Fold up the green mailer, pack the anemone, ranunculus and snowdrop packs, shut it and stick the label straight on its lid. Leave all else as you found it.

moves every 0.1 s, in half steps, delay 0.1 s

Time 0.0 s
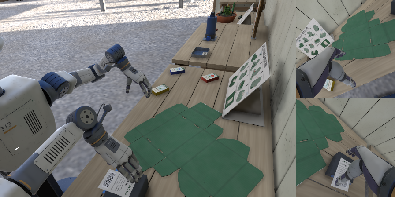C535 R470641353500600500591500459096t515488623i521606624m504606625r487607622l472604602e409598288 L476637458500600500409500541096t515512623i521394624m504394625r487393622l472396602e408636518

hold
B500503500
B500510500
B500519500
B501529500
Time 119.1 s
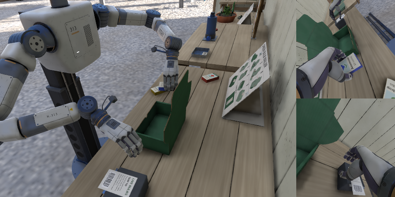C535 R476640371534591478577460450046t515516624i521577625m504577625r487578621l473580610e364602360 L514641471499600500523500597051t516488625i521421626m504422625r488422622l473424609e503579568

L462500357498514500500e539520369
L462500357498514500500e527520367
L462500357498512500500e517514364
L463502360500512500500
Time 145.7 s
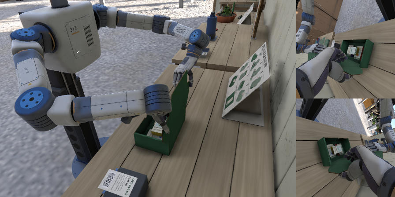C535 R505624386530595504485501599053t514513624i521580625m504580625r487581621l473583610e418579356 L532624447517595475584500554052t515487624i521420625m504420625r488419622l473417609e511576542

R486500525500556498500l499500500 L471500493500442500500t500499501
R489500530500558498500 L468498488498442500500l498500501
R492498535502556500500t502502501l497500500 L467498484498444501500
R496498536502550500500t502503501 L470498479498450501500t502497500
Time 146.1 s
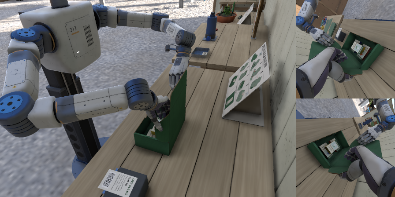C535 R502624391530595492523501597054t513511624i521580625m504580625r487581621l475582609e407578351 L527624446525595483557500582054t514489625i521420625m504420625r488419622l474417609e510575551

R502498537500542500500l496501499 L473500475500456500500i500501500m500501500r500506500l498506500
R505500538500536500500t503504500 L474500471500462500500t502492500i500504500m500502500r500507500l499506500e506484483
R509500541500524500500t503501500 L475500467500476500500t502488499i500507499m500503499e507484477
R511500542t502505499i500498500m500499500r500494500l499496500 L477498466t502489499i500505499e507492471
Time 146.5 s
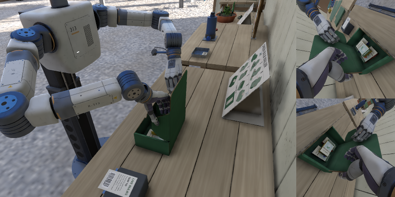C535 R503624398527595485546501589054t514511625i521580625m504580625r487581621l473581609e406577351 L522624441529595489535500594048t514486625i521424625m504421625r488425622l473423609e511572549

R513500540500498500500t502510499i500495500m500498500 L480500464500502502500t501492499i500503500m500504500r500503500l499503500
R515500534502490500500t502515499i500493500m500497500 L483500467500510502500t501496499r500504500l500504500
R505500514t501510499i500496500 L491500486500508500500t501498500r500504500
R493500488500500500500i500497500m500496500r500496500l500496501 L503500513502500499500t501501500i500497500m500498500r500499500l500498500
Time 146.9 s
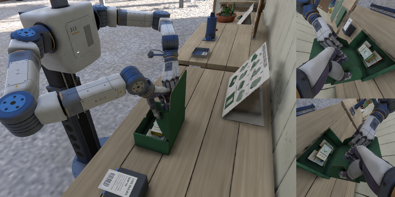C535 R505624404528595487543500590042t515519624i521574625m504578625r487575621l473577609e410578353 L518624435528595488538501592042t515483624i521427625m504425625r488429622l473427609e512572544

R484492463500500500500t500494500i500506500m500503500r500506500l500504500e474484488 L517492535500500500500t500505500i500493500m500494500r500490500l500491500
R482482455500492500500t500491500l500505500e474482488 L524482545500508500500t500505500m500495500
R480464452503484507500t499491501l500507500 L524464549503516507500t500504500l500494500
R473444459507480516500t499499500i500499500m500498500r500499500l500500501 L515444549509520514500t500499500i500502500m500502500r500501500l500501500
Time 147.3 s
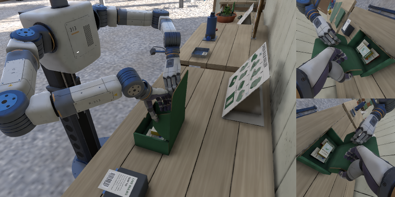C535 R501621396527595488539500592053t515512624i521579625m504580625r487580621l473582609e406575350 L522621443527596487542500591053t515488624i521420625m504420625r488420622l473418610e511571550

R470438452512500526500t500507500i500497500m500498500l500498500 L517438551512500527500t500493500m500501500
R474446443517528535500t501518498i500492499m500496499r500495500l500495500 L526446555514472536500t501484498i500507499m500503499r500505500l500505500
R489466444518548535500t500506500i500497500m500496500 L534466547514452538500t500495500i500504500m500504500r500504500
R502480455519556531500t501510499i500494500m500496500l500498500 L534482529510444535500t500489499i500507500m500505500e498478516
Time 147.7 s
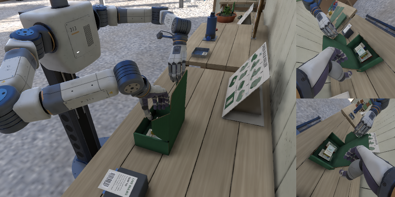C535 R496610386507600497551499586036t515523623i521573625m504576625r487576621l473578609e404570349 L526610453506600497530501595037t516477623i521426625m504423625r488424622l473422610e510566555

R508494465521558525500t500496501i500501501m500500501e493488496 L531494516507442532500t499504501i500499501m500500501l499499500
R509496469521558523500m500499500 L530496511503442530500i500499500m500501500l499500500
R511498472522558520500 L527498508499442531500
R513504478527558517500m500499500 L525504506495442532500
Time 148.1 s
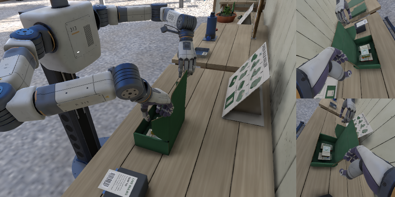C535 R497609381491599512580500559039t515520624i521574626m504574625r487575621l473577609e403569348 L531609456485599497490501599039t515480624i521426625m504425625r488425622l472423610e510563558

R517508481529558515500 L526506504493442531500
R517508481530556513500 L527508500493444531500
R514510483528556511500 L523510499489444530500
R513512487530556505500e468504495 L517514498484444525500
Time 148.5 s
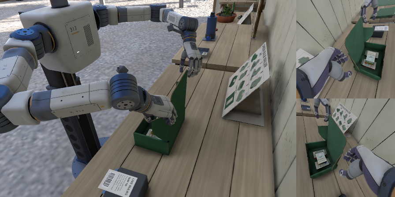C535 R500610378492593536597500523039t515520624i521574626m504574625r487575621l473577609e400571348 L535611456468593482452500588040t515481624i521426625m504426625r488425622l472423610e508565562

R512514491530556503500e468502495 L513514497482444523500
R510514492531556501500 L513516497480444524500
R510522494531558497500 L513522497476442523500
R509534496535560492500 L509532496472440522500e481540528
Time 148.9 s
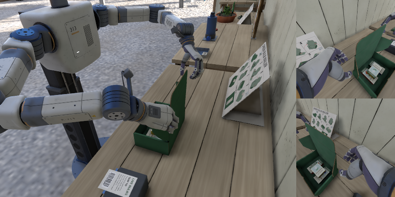C535 R503613377509583554599500484039t515520624i521574626m504574625r487575621l473577609e393572347 L538614454466583456422501563040t515481624i521426625m504426625r488425622l472423610e506568568

R509538498537564490500 L504538493468438521500e471580526
R504542501533554489500 L501540494469446517500e464600520
R501542504527538490500 L500544500474460514500
R498536501516520493500 L500534502484478508500
